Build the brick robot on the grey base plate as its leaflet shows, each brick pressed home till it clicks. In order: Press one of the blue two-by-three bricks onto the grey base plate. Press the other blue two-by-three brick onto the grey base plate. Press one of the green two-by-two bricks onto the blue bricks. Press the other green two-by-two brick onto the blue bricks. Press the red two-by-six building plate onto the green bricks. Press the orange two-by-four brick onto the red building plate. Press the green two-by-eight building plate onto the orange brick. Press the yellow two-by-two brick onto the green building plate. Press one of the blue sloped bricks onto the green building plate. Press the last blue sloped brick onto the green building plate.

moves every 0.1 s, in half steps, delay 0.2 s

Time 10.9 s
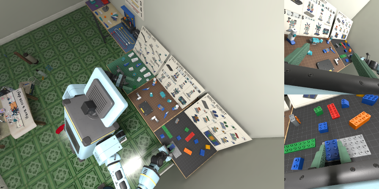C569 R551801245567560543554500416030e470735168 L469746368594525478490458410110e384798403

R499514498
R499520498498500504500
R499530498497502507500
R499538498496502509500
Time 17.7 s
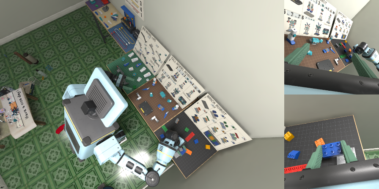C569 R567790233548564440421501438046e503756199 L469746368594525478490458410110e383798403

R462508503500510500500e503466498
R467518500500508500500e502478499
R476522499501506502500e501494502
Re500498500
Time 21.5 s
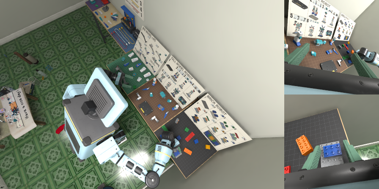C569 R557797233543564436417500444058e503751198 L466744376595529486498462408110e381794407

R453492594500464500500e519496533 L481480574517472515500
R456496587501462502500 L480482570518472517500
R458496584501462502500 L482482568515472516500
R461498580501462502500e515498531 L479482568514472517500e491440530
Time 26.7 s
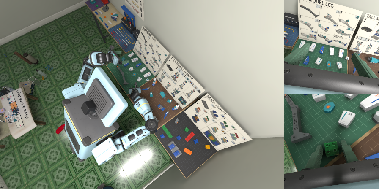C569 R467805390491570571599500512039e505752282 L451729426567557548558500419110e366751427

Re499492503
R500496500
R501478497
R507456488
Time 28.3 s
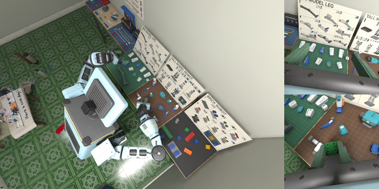C569 R497784342515569570598500479030e515739231 L451729426567557548558500419110e366751427

R558496406500524500500e471500395
R558498406500524500500e464498399
R557498404498524501500e457504404
R557500404498524501500e452510410
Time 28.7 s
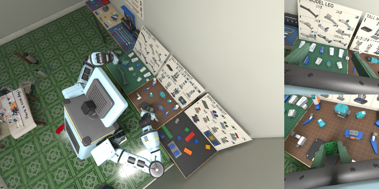C569 R510783321527569567593500462030e509740208 L451729426567557548558500419110e366751427

R560498405500524500500e446510416
R559502403500524500500e442510421
R559502403500524500500
R557502404499524498500
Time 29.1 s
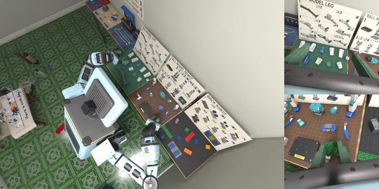C569 R522783300538569561584500446030e497742189 L451729426567557548558500419110e366751427

R557504404499522498500
R557508404500522500500
R559508403500522500500
R557508404498520501500e447508465
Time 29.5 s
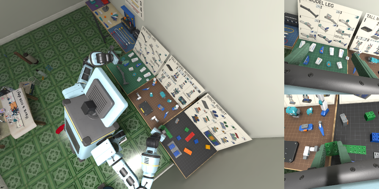C569 R535784278549569553574500433030e483744176 L451729426567557548558500419110e366751427

R557508404500520500500e452510469
R557510404500520500500e455510474 Le502502499
R556514405500518500500e463508479
R554516406499516498500
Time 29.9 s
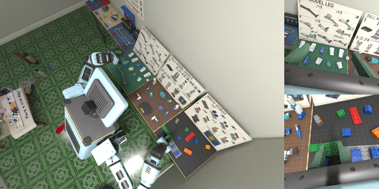C569 R547786257556570545563500422030e473746169 L451729426567557548558500419110e366752427

R553522409499514498500
R548522419500512500500
R533526441
R520524464
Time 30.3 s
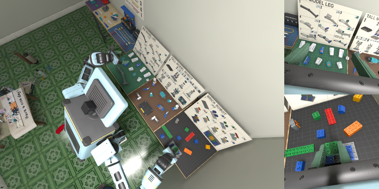C569 R558790240560569540555500417030e468746166 L451729426567557548558500419110e367752427

R509514485
hold
hold
R501512502
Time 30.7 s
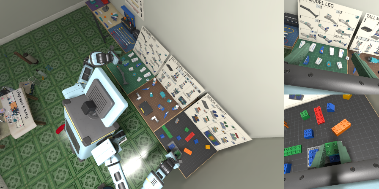C569 R561794233561569539554500416030e467746166 L451729426567557548558500419110e367752427

R503524501502500499500
R503524501e504506500
R500514500e501508502 Le500498500
R497514499499500503500
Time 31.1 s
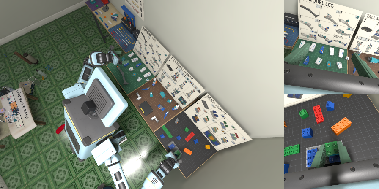C569 R562797233561569539554500416030e467746166 L451729426567557548558500419110e366752427

R499522498498502504500
R498530497497502507500
R499534498497500507500
R498530497497500507500
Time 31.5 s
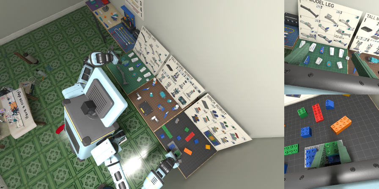C569 R562798233561569538553500415030e468746167 L450729426567557548558500419110e366752427

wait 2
R499518498498500504500
R500506500500500500500
R500504500
R500502500500500500515
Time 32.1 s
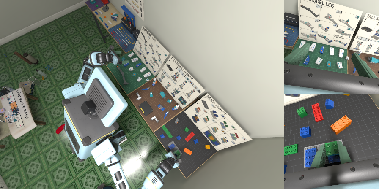C569 R562798233561569538553500415030e468746166 L451729426567557548558500419110e366752427

R500502500500500500512
hold
hold
R500496500
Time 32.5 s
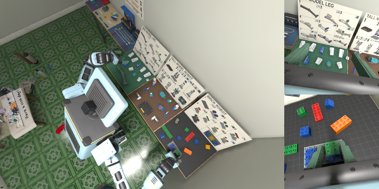C569 R562799233561569538553500415042e468746166 L451729426567557548558500419110e366752427

R500480500
R503464505
R516458528500496500500
R531464556502490499506
R541482576501486497500
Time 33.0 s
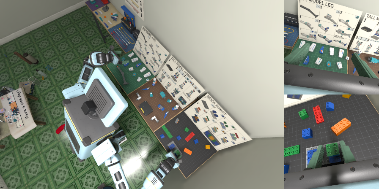C569 R562794234561569539553500415042e469746167 L451729426567557548558500419110e366752427

R547498584501482497500
R546504587502480496500
R547508589505480497500
R546510587503480498500
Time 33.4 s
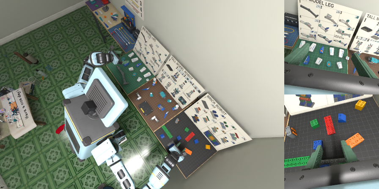C569 R570790248558568545561500421048e480745174 L451729426567557548558500419110e366752427

R547510584502480496500e563494562
R543512579502484496500
R538510571502488496500
R527512554502492499500
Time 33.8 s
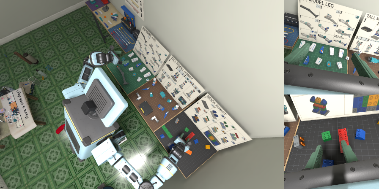C569 R582792269551565556574500433048e498744190 L451729426567557548558500419110e366751427

R520506535502496499500
R511502517
hold
hold
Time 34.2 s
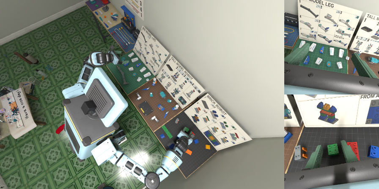C569 R587794280548564559577500437048e503745198 L451729426567557548558500419110e366751427

hold
R501518502
R503534505
R504544507
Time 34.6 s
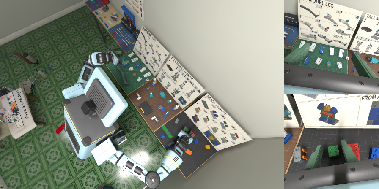C569 R587795280549564559577500437048e503745198 L451729426567557548558500419110e366751427

R503542505
R501530502
R501516502
hold
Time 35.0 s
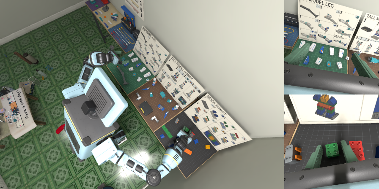C569 R588804281549564559577500437048e505748200 L451729426567557548558500419110e366751427

R500502500
hold
R500500500500502500460
R500500500500500500460
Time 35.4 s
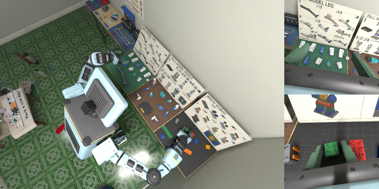C569 R588805281549564559577500437048e505748201 L451729426567557548558500419110e366751427

R500500500500500500461
hold
R496488498
R492468491500502500500
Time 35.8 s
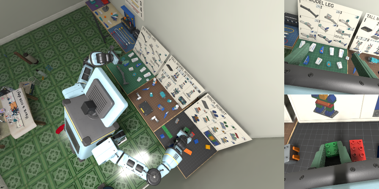C569 R588805281549564559577500436030e505748201 L451729426567557548558500419110e366751427

R475454476500506500500
R453450452500512500500
R435452435500516500500
R429458429500520500500
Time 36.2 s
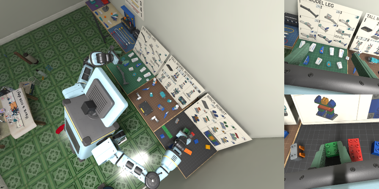C569 R582796276552564556574500432030e499745192 L451729426567557548558500419110e366752427

R427466426498522501500
R425474424501522502500
R425482424501520502500e417512437 Le500498500
R428492428500518500500e415516445
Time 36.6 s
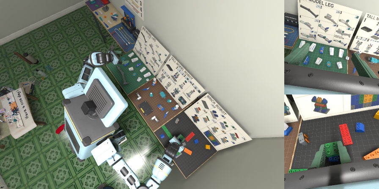C569 R567788260560564548562500422030e483744176 L451729426567557548558500419110e366752427

R440506443500512500500e429512460
R462520463498506501500e451508475
R482520483
R494510494501502502500
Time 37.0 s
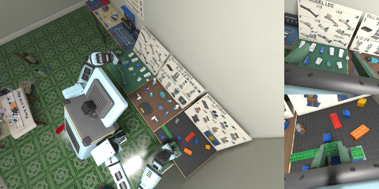C569 R554789247565564541554500416030e468747167 L451729426567557548558500419110e366751427

hold
R500500500500500500500
hold
R500508500
R500520500
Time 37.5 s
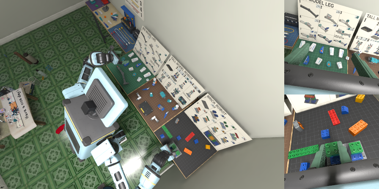C569 R553790247565564541554500416030e467747166 L451729426567557548558500419110e366751427

R500526500
R500528500
R498526501
R500516500
